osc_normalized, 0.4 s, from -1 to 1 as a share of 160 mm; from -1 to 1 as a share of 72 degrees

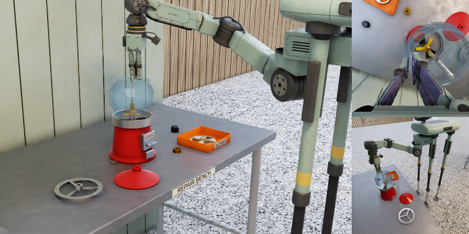R 744 175 289, 0 0 -100, -43 90 0, 7. Base. Camera -368 1381 645, 58 -75 -30, -79 -62 2

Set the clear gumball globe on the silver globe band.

[0.000, -0.007, -0.023, 0.000, 0.000, 0.000, 1.00, 0.000, 0.000, 0.000]
